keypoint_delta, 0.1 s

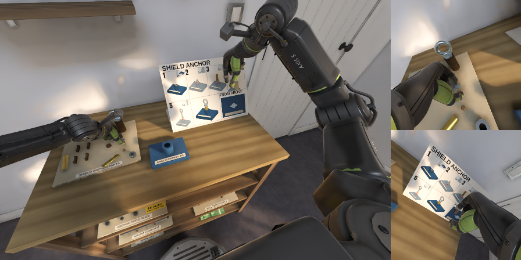R 120 238 479, 0 100 0, -33 0 94, 8, tips 15 30 124, 15 63 125, 6 44 75, -10 40 66, -21 39 60. L -322 471 410, 22 97 12, 52 -1 -85, 17, tips 15 -24 124, 15 -70 125, 7 -43 70, -10 -41 62, -22 -40 55. Base. Camera 499, 0 71 70, 100 0 0

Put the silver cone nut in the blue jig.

R501501501498499503501499495t500500500i499500500m500500499r500500500l500500499 L534495520440508459436507467t500501500i500500500m499500502r500500502l501502503 B500500500
